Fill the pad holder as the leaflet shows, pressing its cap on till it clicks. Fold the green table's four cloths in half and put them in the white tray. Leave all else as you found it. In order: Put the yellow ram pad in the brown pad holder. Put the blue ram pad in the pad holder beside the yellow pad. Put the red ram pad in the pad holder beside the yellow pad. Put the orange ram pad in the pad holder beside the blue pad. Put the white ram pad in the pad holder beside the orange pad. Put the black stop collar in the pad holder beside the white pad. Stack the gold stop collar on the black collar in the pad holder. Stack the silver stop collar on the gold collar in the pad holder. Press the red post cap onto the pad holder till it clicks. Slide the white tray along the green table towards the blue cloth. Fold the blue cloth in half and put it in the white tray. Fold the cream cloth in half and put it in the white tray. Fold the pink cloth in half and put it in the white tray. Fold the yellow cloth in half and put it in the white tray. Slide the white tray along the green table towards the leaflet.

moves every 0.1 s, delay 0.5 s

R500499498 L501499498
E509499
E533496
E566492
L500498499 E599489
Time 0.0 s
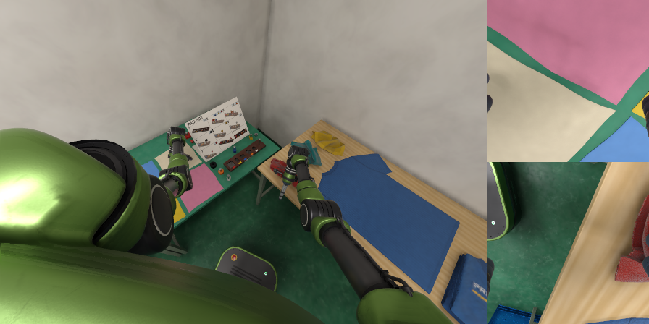C556 R556714354500600500540500592126t500425646i512574647m488574647e557631287 L402714387500600500460500408126t500575645i512426647m488426647e434637323 E524556

E622486
E631485
E625485
R500499498 E603488
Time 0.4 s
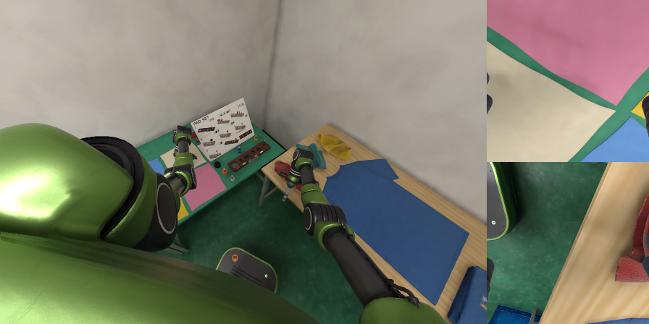C556 R564714349500600500547500588126t500425646i512574647m488574647e560631283 L414715394500600500453500412126t500575645i512426647m488426647e440637327 E528555

E570492
hold
hold
hold
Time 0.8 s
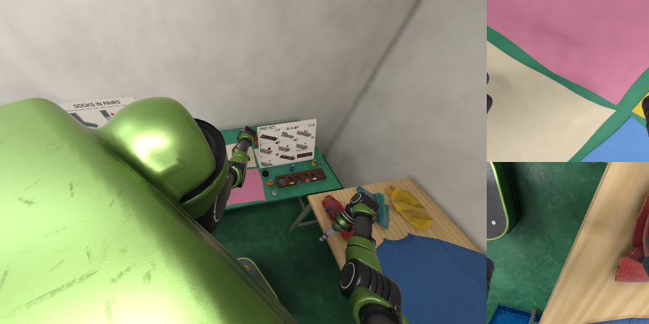C553 R606715308500600500580500560126t500425646i512574647m488574647e575632250 L489715413500600500420500440126t500575645i512426647m488426647e485638342 E553553

hold
hold
hold
R499499498
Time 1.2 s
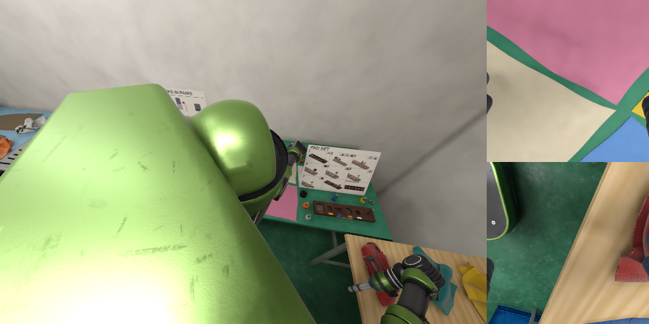C550 R626716263500600500596500527126t500425646i512574647m488574647e576633220 L554716403500600500404500473126t500575645i512426647m488426647e525638338 E574550

R502499495500502499500 L499499499502498499500
R505499490500505499500 L499499501503495498500
R510498483500509498500 L499499503505491497500
R514498476500512497500 L499498505507488496500
R517498469500515497500 L499498506509485495500
R519498465500517497500 L499497506509482494500
R518498462499518497500 L498497507509481493500
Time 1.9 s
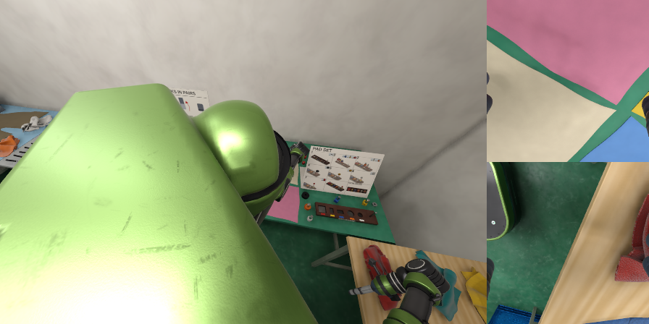C550 R627716260500600500597500525126t500425646i512574647m488574647e575633219 L557716402500600500403500474126t500575645i512426647m488426647e526639337 E575550

R518497462499519496500 L497496507509480493500
R516496461499519496500 L495495507509480494500
R514496461499519497500 L494495505508480494500
R512495460499519497500 L494494505508480494500
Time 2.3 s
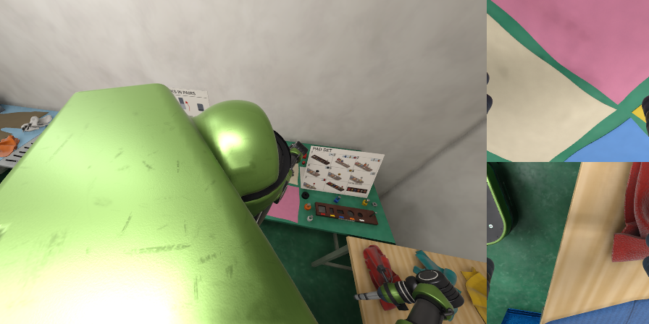C550 R632715253503600499599497512126t500425646i512574647m488574647e575635213 L557716404504600508408507461126t500575645i512426647m488426647e524640335 E575550

R511495459499519497500 L494494503507480494500
R509495459500519497500 L493493503506480494500
R507495459500519498500 L492493502506479494500
R505495459500519498500 L492493501505479494500
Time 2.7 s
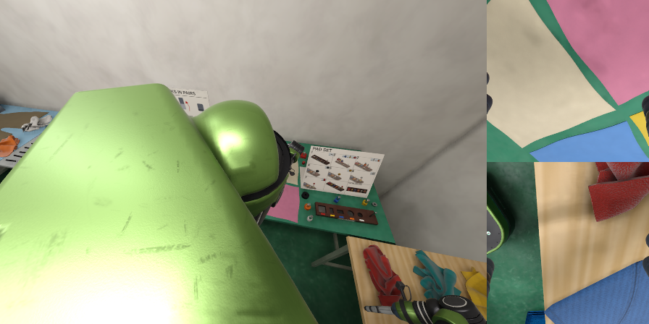C550 R639715240507600497599493488126t500425646i512574647m488574647e575639205 L557715407508597521421519441126t500575645i512426647m488426647e520643333 E575550

R504494460499519498500 L491492500505479494500
R502494460499518498500 L490492499504480494500
R500493460500518498500 L490492498504480494500
R498494460500519499500 L490492497503480494500
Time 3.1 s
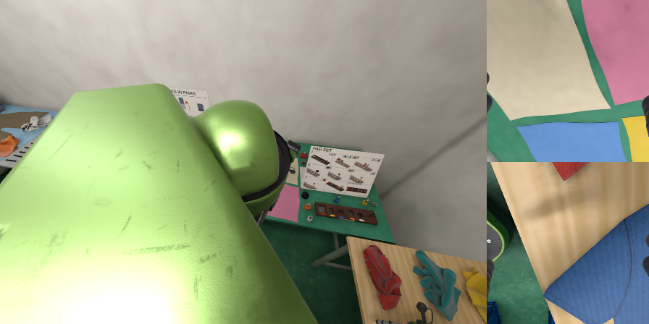C550 R643713226509599494593490465126t500425646i512574647m488574647e572643198 L555713410508594532440530426126t500575645i512426647m488426647e517646330 E575550

R497493460500519499500 L490491496502479495500
R495493461500519499500 L490491495502479495500
R494492462500518499500 L490491494501480495500
R492492463500518499500 L490491493501480494500
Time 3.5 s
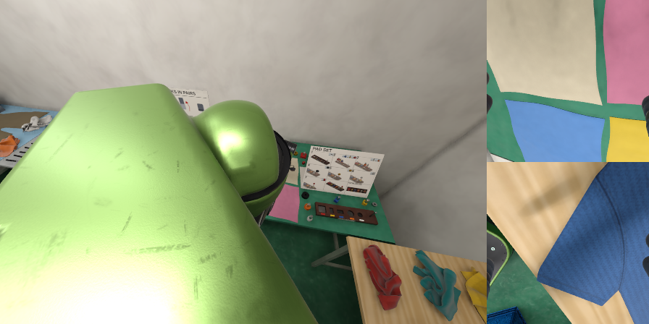C550 R645711212510599492582487444126t500425646i512574647m488574647e569646191 L552711411506592540464539415126t500575645i512426647m488426647e514648327 E575550

R491492463500518499500 L489491491500480494500
R489492464500519499500 L489491490500480494500
R488491465501519499500 L489492489499480495500
R487491465501518500500 L490491489499480495500
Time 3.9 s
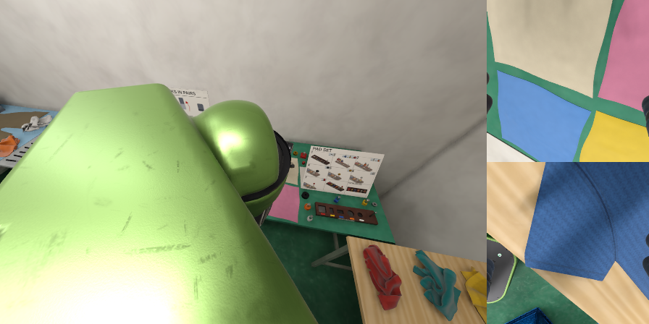C550 R644709197509599490566486426126t500425646i512574647m488574647e564649185 L548708410501590543489543410126t500575645i512426647m488426647e511651324 E575550

R486490466501518500500 L491491488498480494500
R484491467501518500500 L491491487497481494500
R483490469501518500500 L491491486497481494500
R481490470502518500500 L491491484496481494500
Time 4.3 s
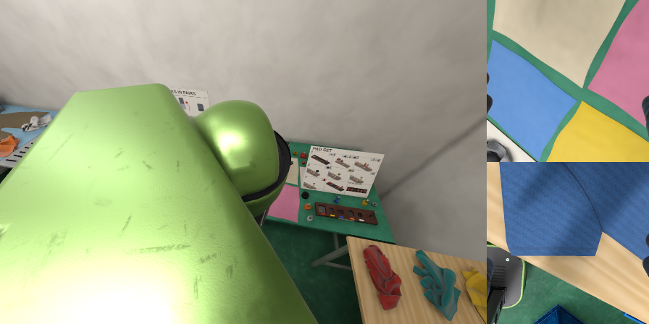C550 R642707186508599488550486415126t500425646i512574647m488574647e559651180 L545705408497590544512544411126t500575645i512426647m488426647e508653320 E575550

R481489471502518500500 L492490483496481494500
R480489472502518500500 L493490482495482494500
R479489474501518500500 L493490482495482494500
R478489475502518500500 L494489481494482494500
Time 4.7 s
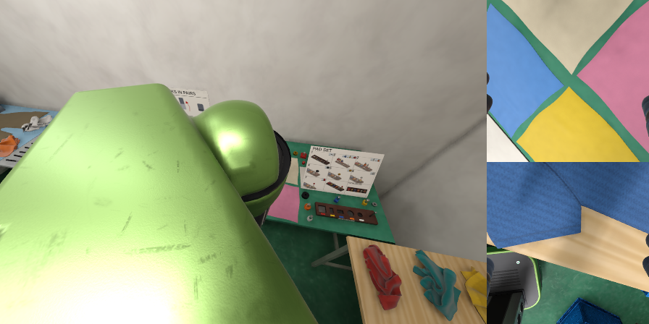C550 R637703174505599488529487405126t500425646i512574647m488574647e553653177 L542702404492591541537540416126t500575645i512426647m488426647e505654317 E575550

R478488477502518500500 L494489480494482494500
R477488478502517500500 L495488480494483495500
R476487479502517500500 L495489479493483495500
R476487480503517500500 L496488478492484494500
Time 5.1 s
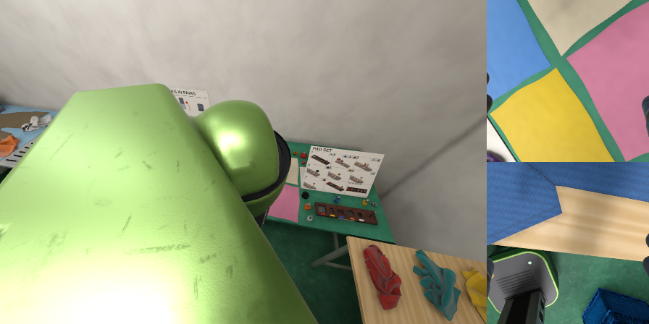C550 R630699162503599490504490401126t500425646i512574647m488574647e547655175 L539699397490594533561532428126t500575645i512426647m488426647e503656312 E575550

R476487481503517500500 L497487477492484494500
R475487483503517500500 L498487476492484494500
R475487485503517499500 L498486476491485494500
R476487487503515499500 L498487477491486494500
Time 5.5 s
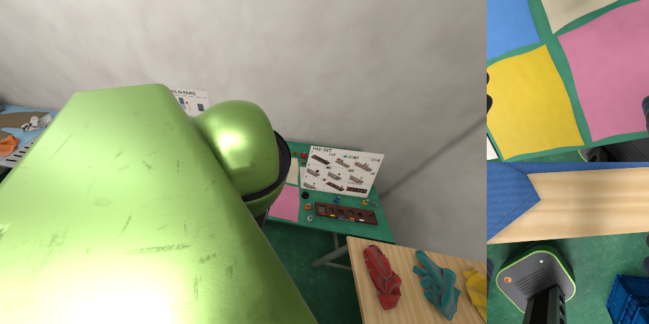C550 R622695154501600492481492402126t500425646i512574647m488574647e541657174 L537695390491597524578522441126t500575645i512426647m488426647e500657308 E575550

R479488490503513500500 L499487480492488495500
R483491492502510500500 L499491484494491496500
R488494495501508500500 L499493489496494497500
R493497497 L499496493
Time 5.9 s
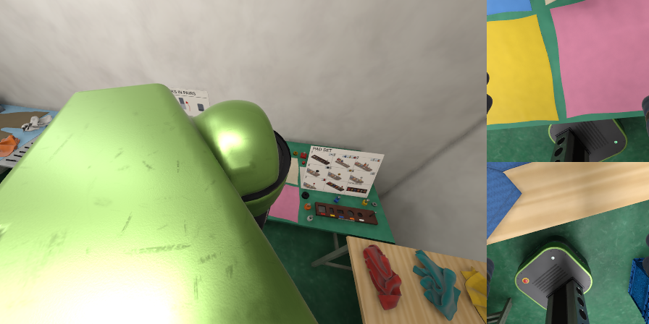C550 R614690147500600496461496408126t500425646i512574647m488574647e535658175 L536690382494599513590511457126t500575645i512426647m488426647e498658304 E575550

L499498497
L499499499499500500500
hold
hold
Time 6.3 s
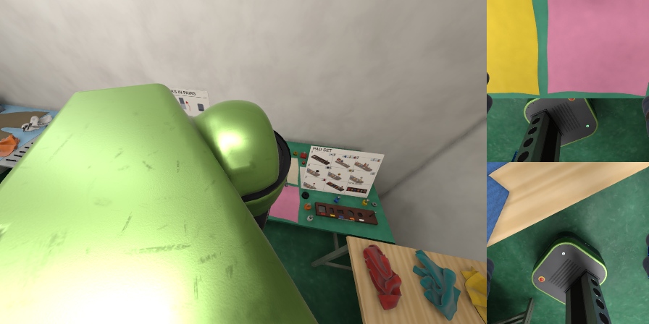C550 R606686143500600500446500416126t500425646i512574647m488574647e531658177 L536686374499600503596502471126t500575645i512426647m488426647e497658300 E575550

hold
hold
hold
R498499499 L498499499
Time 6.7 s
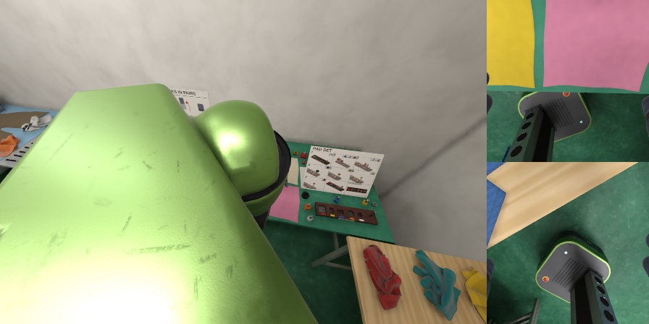C550 R605686142500600500442500418126t500425646i512574647m488574647e529659177 L536685373500600501596500473126t500575645i512426647m488426647e497659299 E575550

hold
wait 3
B500500505
B500500512
L499500500 B500500521
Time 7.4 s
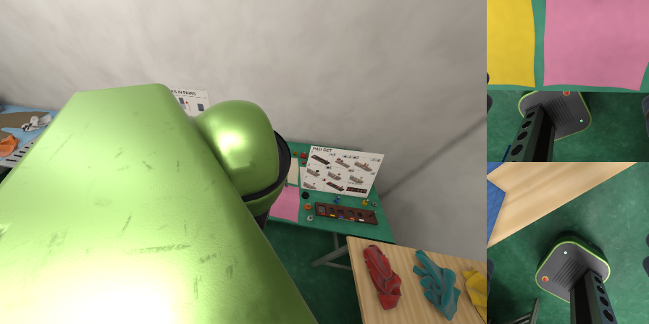C550 R604685142500600500442500418126t500425646i512574647m488574647e529659177 L536685372500600500596500473126t500575645i512426647m488426647e497658299 E575550

B500500530
B500500539
B500500547
B500500554
B500500560
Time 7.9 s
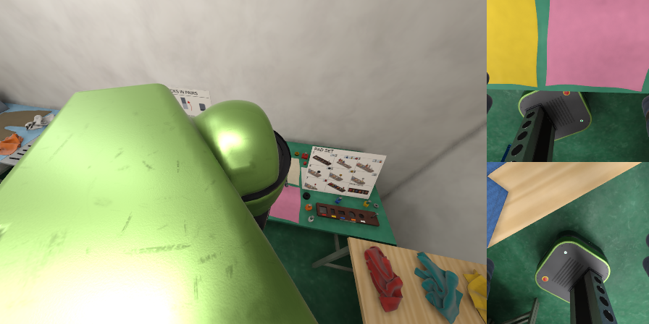C550 R604685142500600500442500418126t500425646i512574647m488574647e529659177 L536685372500600500596500473126t500575645i512426647m488426647e496658299 E575550

B500500565
B500500570
B500500575
B500500578
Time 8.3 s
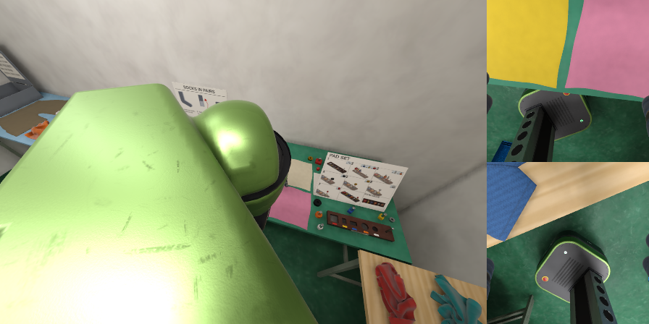C550 R604685142500600500442500418126t500425646i512574647m488574647e529659177 L536685373500600500596500473126t500575645i512426647m488426647e496658299 E575550

B500500580
B500500581
B500500582
B500500581
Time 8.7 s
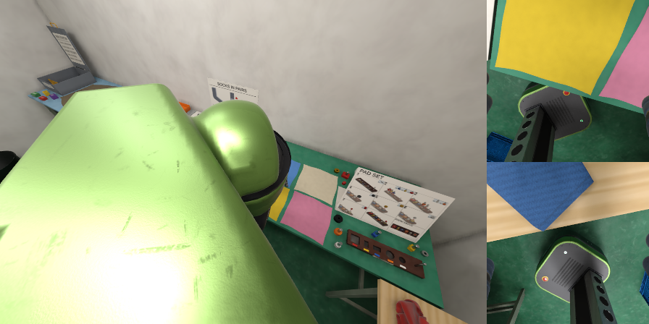C550 R604685142500600500442500418126t500425646i512574647m488574647e529659177 L536685373500600500596500473126t500575645i512426647m488426647e496658299 E575550

B500500579
B500500575
B500500571
B500500567
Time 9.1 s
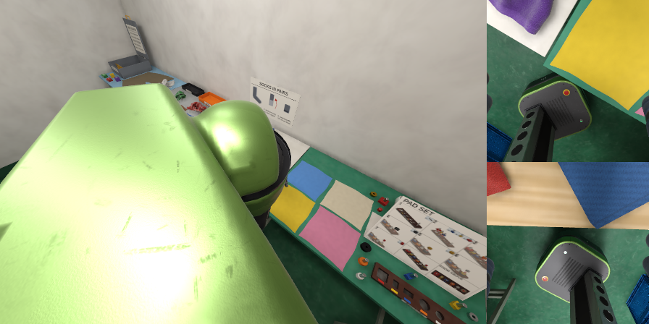C550 R604685142500600500442500418126t500425646i512574647m488574647e529659177 L536685372500600500596500473126t500575645i512426647m488426647e496658299 E575550

B500500562
B500500555
B500500548
B500500540
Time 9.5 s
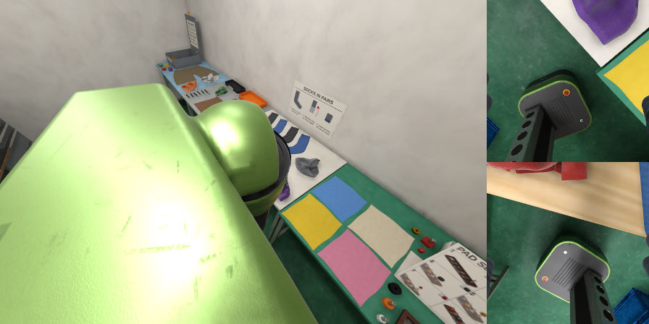C550 R604685142500600500442500418126t500425646i512574647m488574647e529659177 L536685372500600500596500473126t500575645i512426647m488426647e496658299 E575550

B500500532
B500500523
B500500515
hold
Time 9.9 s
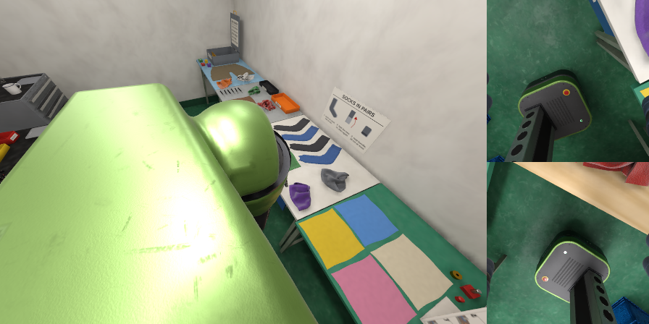C550 R604685142500600500442500418126t500425646i512574647m488574647e529659177 L536685372500600500596500473126t500575645i512426647m488426647e497658299 E575550

hold
hold
B500500500 E493500
E473500
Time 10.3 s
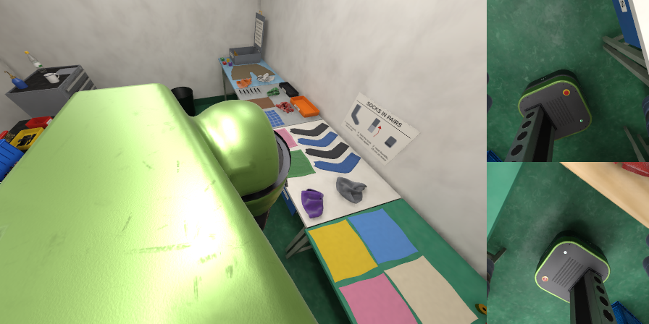C550 R604685142500600500442500418126t500425646i512574647m488574647e530659177 L536685372500600500596500473126t500575645i512426647m488426647e496658299 E575550

E444500
E411500
E382500
E361500
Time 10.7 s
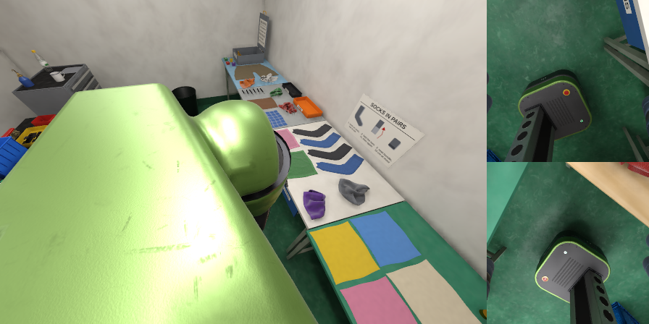C550 R604685142500600500442500418126t500425646i512574647m488574647e529659177 L536685372500600500596500473126t500575645i512426647m488426647e497658299 E575550

E350500
E349500
E359500
E379500
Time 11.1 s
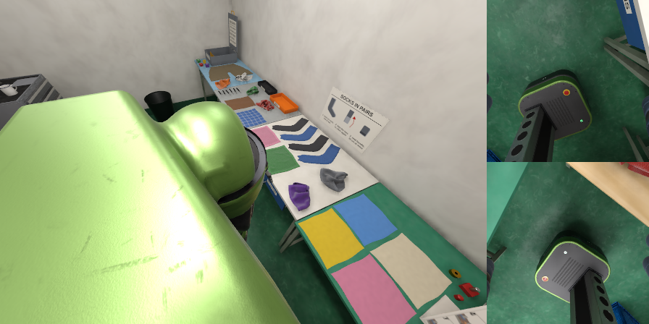C550 R616685159500600500455500411126t500425646i512574647m488574647e537659182 L516685377500600500599500487126t500575645i512426647m488426647e487658299 E567550

E408500
E443500
hold
hold
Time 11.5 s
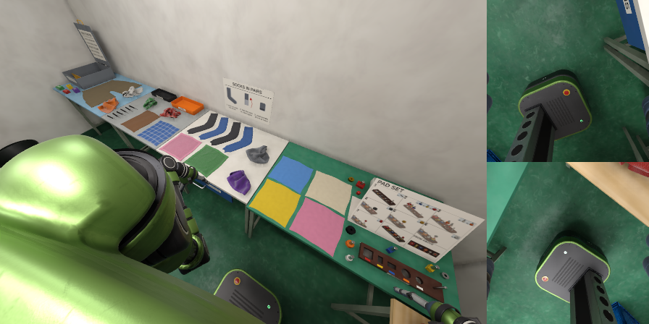C550 R636685250500600500521500402126t500425646i512574647m488574647e560659219 L421685357500600500585500552126t500575645i512426647m488426647e448658278 E528550

hold
hold
hold
hold
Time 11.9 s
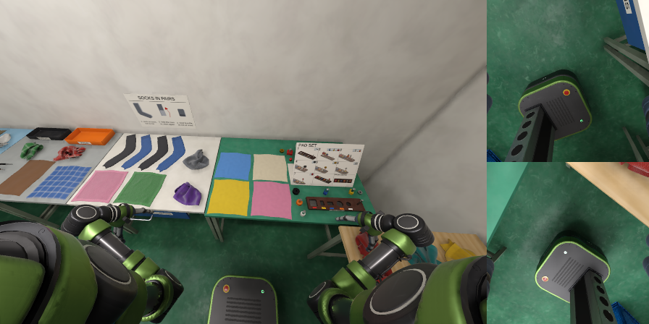C550 R617685307500600500559500419126t500425646i512574647m488574647e560659247 L377685315500600500556500583126t500575645i512426647m488426647e434658254 E504550

hold
B503499498
B510498492
B518497485
B526496479
B534494473
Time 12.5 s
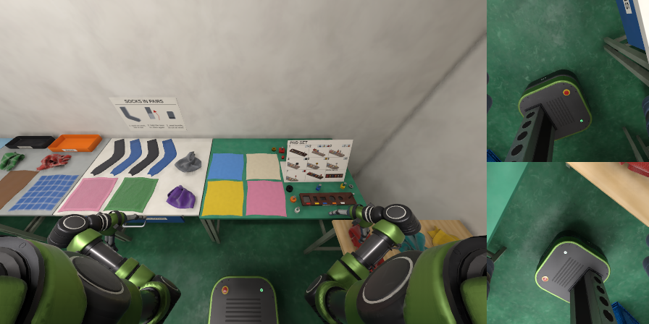C550 R612685314500600500564500423126t500425646i512574647m488574647e559659251 L372685308500600500551500586126t500575645i512426647m488426647e433658250 E500550

B541493467
B546492462
B551490459
B555489455
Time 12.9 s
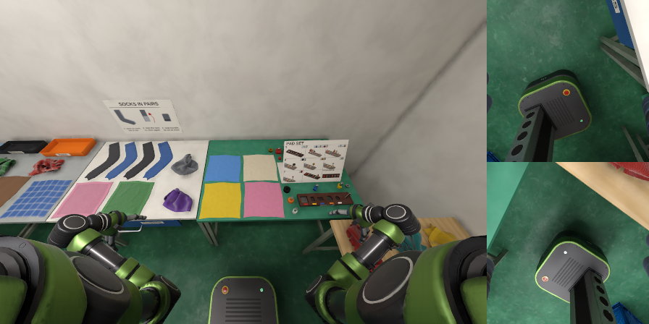C550 R612685315500600501564500423126t500425646i512574647m488574647e559659253 L372685309500600501551499586126t500575645i512426647m488426647e433659253 E500550

B558489453
B559488451
B560488450
B560488451
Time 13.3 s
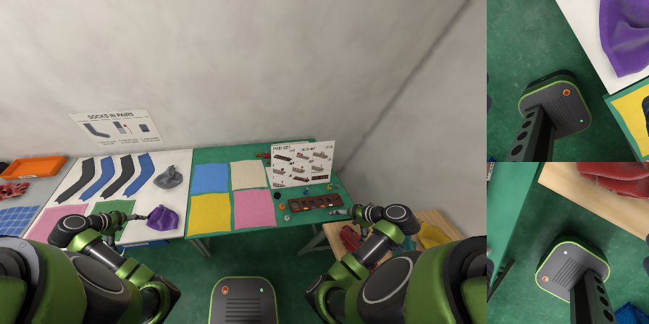C550 R612685314500600500564500423126t500425646i512574647m488574647e559659249 L372685308500600500551500586126t500575645i512426647m488426647e432659247 E500550

B558489453
B555489455
B551490457
B547491462
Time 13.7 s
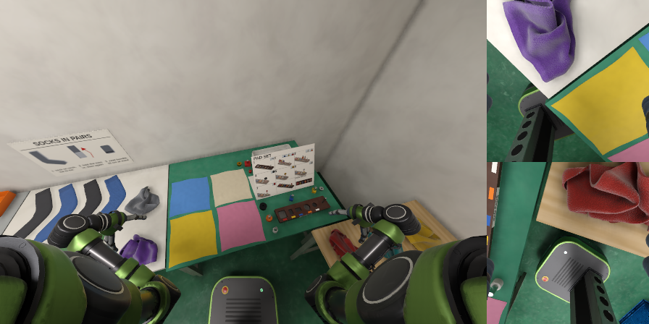C550 R612685314500600500564500423126t500425646i512574647m488574647e559659251 L372685308500600500551500586126t500575645i512426647m488426647e433658251 E500550

B541493467
B534494472
B527495478
B519497484
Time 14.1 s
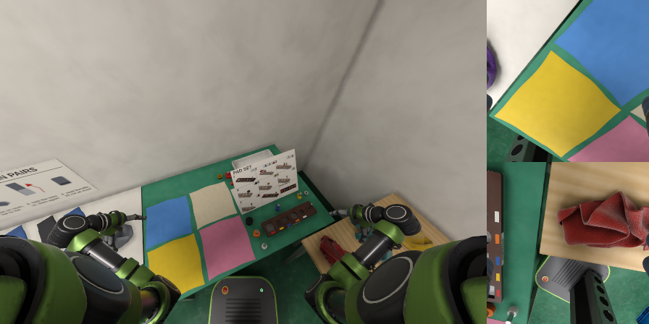C550 R612685314500600500564500423126t500425646i512574647m488574647e558659248 L372685307500600500551500586126t500575645i512426647m488426647e432658246 E500550

B511499491
hold
hold
hold
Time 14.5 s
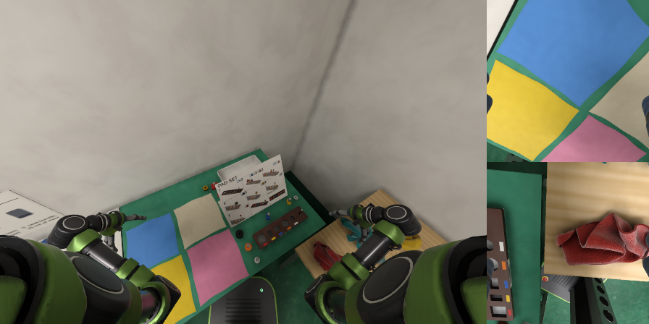C550 R612686313500600500564500423126t500425646i512574647m488574647e558659248 L372685307500600500551500586126t500575645i512426647m488426647e432658247 E500550

hold
hold
hold
R500503499e500503500 L500503499e500503500
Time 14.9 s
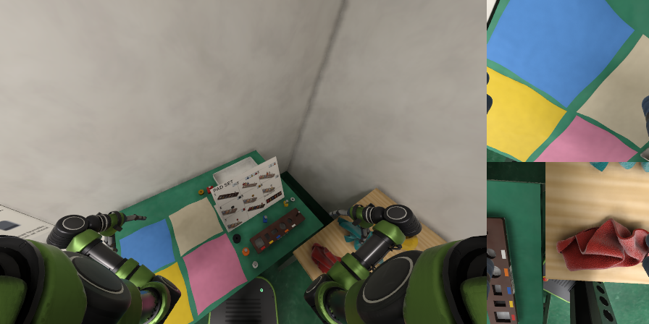C550 R612686313500600500564500423126t500425646i512574647m488574647e558659249 L372685307500600500551500586126t500575645i512426647m488426647e432658249 E500550

R500509498e500510500 L500509498e500510500
R500518497e500518500 L500518497e500518500
R500526498e499523500 L500526498e501523500
R500530499e499525499 L500530499e502525499
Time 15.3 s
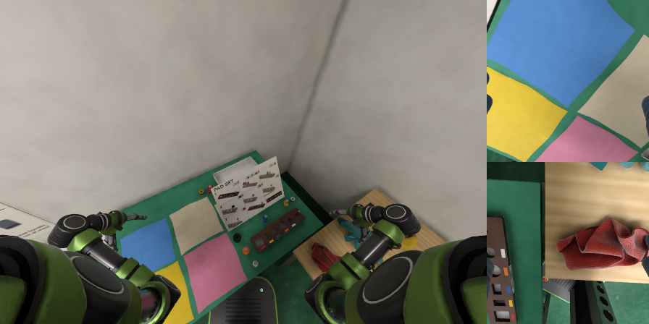C550 R612685314500600500564500423126t500425646i512574647m488574647e559659251 L372685308500600500551500586126t500575645i512426647m488426647e433658251 E500550

R500528500e499525499 L500528500e501525500
R500526500e500525500 L500526500e500525500
R500524499e500525500 L500525499e500525500
R500523499e500525500 L500524498e500525500
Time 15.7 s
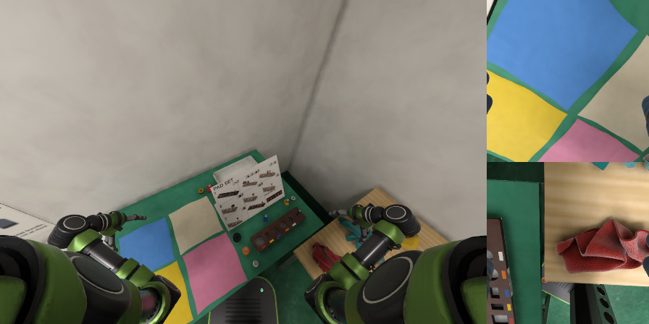C550 R612686314500600500564500423126t500425646i512574647m488574647e559657251 L372686307500600500551500586126t500575645i512426647m488426647e433657251 E500550

R500523499e500525500 L500523498e500525500
R500522499e501525501 L500522499e499525500
R500517499e502524502 L500517500e498524501
R500509499 L500509500
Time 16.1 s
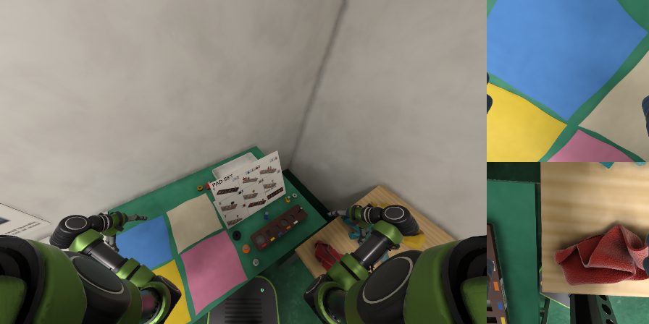C550 R612687314500600500564500423126t500425646i512574647m488574647e558657250 L372687308500600500551500586126t500575645i512426647m488426647e433657250 E500550

hold
hold
hold
hold
